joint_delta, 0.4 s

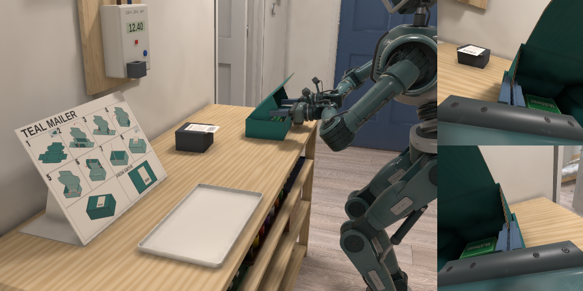R joints 48 37 -88 119 -35 -83 95, 500 -108 103, 99 -1 -12, -2 -100 -4, 2. L joints 43 33 -82 118 -37 -84 91, 501 94 107, 99 3 -11, 4 -100 4, 2. Torso joints 340. Base. Camera 146 1687 556, 32 -88 -34, -94 -34 0

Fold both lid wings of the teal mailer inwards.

R503499501499508502494498 L500503497501502506499549 B500500500
